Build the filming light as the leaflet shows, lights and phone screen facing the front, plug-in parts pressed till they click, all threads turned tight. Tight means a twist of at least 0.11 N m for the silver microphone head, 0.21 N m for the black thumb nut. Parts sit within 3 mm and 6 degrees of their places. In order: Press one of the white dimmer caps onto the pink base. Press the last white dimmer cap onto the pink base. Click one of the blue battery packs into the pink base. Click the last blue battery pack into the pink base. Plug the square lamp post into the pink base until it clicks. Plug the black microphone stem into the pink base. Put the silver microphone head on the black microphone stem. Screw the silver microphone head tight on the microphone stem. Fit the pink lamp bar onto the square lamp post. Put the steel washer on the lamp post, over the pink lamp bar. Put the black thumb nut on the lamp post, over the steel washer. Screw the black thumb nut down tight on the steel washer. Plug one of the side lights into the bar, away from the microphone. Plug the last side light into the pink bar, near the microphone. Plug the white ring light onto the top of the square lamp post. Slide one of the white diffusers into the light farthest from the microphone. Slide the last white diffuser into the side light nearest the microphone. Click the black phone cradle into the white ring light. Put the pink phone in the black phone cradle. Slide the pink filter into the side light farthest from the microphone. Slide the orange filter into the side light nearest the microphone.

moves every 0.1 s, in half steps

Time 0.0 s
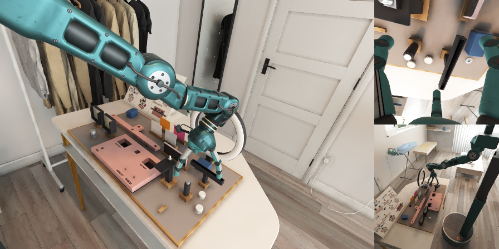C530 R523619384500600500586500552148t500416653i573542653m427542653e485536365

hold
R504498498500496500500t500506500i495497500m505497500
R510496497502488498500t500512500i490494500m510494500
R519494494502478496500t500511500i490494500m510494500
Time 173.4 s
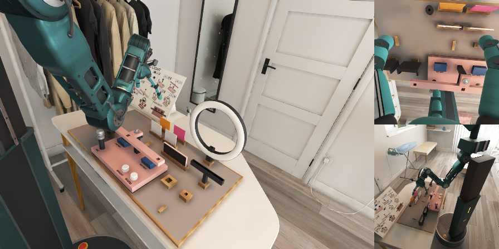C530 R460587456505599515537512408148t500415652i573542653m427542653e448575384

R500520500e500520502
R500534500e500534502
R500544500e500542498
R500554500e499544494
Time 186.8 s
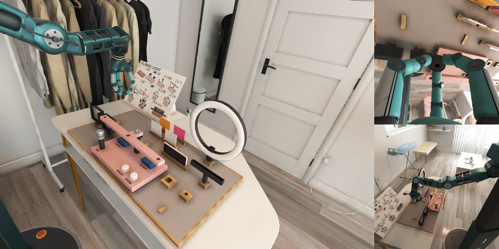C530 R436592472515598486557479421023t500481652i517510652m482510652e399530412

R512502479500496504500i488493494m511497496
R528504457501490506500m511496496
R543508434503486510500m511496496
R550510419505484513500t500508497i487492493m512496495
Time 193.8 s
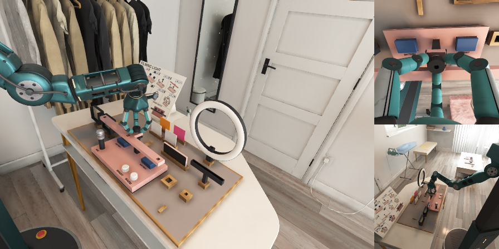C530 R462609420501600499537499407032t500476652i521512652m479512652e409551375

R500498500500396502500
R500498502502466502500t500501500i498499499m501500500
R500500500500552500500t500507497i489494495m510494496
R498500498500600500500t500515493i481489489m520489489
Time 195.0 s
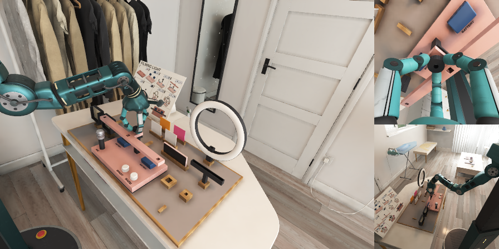C530 R462608420499600500457499410028t500477652i519511652m482511652e398560372

R502500500500392500500m498501500
R502498500500390500500
R502498500500390500500t500500501i500500501m501500501
R502500500500390500500t500503501i501501501m503498501
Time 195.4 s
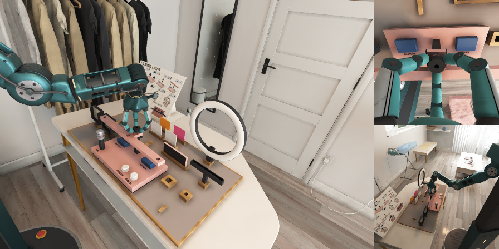C530 R462608420500600499538499407030t500476652i520512652m480512652e409551375

R502498500502396502500t500504500
R500498502502464502500t500504499i494497498m506497498
R502498500500552500500t500510495i485491493m514492492
R500500498498600500500t500513493i481489489m520489488
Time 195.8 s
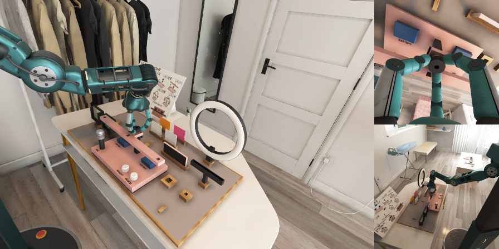C530 R462609420500600499559500419025t500480652i517510652m482511653e413547377

R500498500500612498500t500514493i482490490m520489488
R500498500500612498500
R500498500500610498500t500513494i483490491m518489490
R500498500500610498500t500505498i493496497m508495497
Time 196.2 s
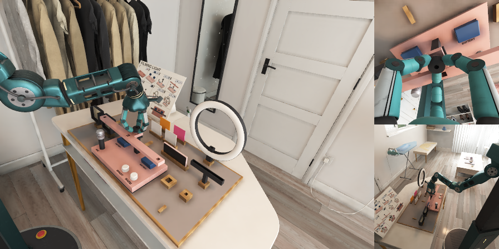C530 R462609420499600499479499402023t500480651i517510651m482510652e401558373

R500496500500604498500t500499500i501500500m499500500
R500498500500536498500t500499500
R500498500500448498500t500499500i501501500m499501500
R500500500500400500500t500498499i501501499m499501499
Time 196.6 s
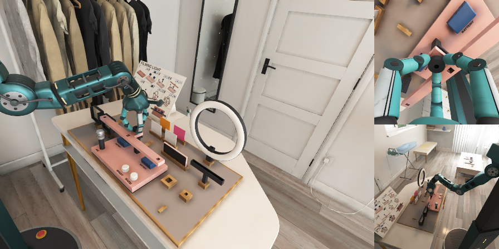C530 R462608420500600499456499410027t500478652i519511652m481511653e398560373

R500500500502390502500t500498500m498501500
R500500500502390502500t500498500i501501500
R500500500500390500500t500499501i501501501m501499500
R500498500500390500500t500503501i498499501m503498500
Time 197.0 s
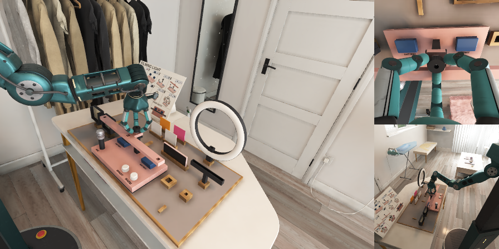C530 R462609420501600499537499407031t500476652i520512652m480512652e409552375

R500498500500392502500
R500498502502426502500t500502500i499500500m501500500
R500498502502472502500t500506497i492495496m509495496
Rt500514493i482489490m519489489
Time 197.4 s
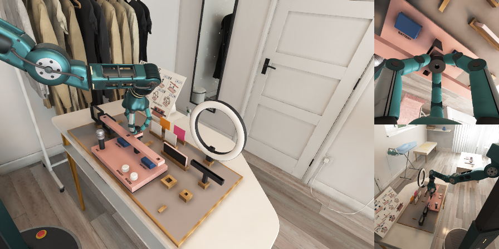C530 R462608420499600500580501440026t500479652i519511652m481511653e418540380

Rt500516492i478487487m524486486
Rt500510496i484491492m517490491
Rt500509496m516491491
R502498500500516498500i485491492
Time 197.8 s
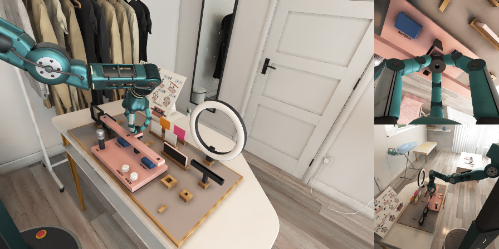C530 R462608420499600500579501439023t500481651i518510652m483510652e418540380

R502498500498560498500t500511495i483490490m518490490
R502498500498596500500t500513494i481489489m520489489
R502498500500610500500t500514493i479488488m522488487
R502498498502610498500
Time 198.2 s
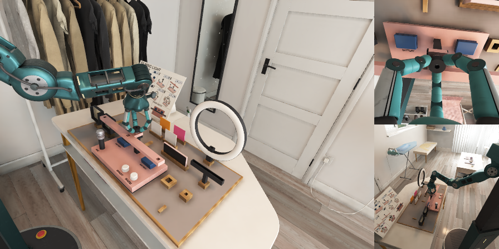C530 R462609420499600499530499405023t500481651i517510651m483510652e409552375

R500498498500610498500
R500498498500610498500t500508496i487493493m513492493
R500498498500610498500t500501499i498499499m502499499
R500498498500576498500t500499500i501500500m499500500
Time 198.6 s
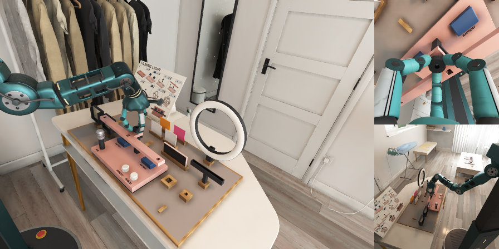C530 R462608420500600500450499414024t500480651i518510652m482510652e397561373

R500498500500490500500t500499500i501501500m499501500
R498500498500420500500t500499500i501501500m499501500
R500502498500394500500t500498500i502501500m498501500
R500502500500388502500
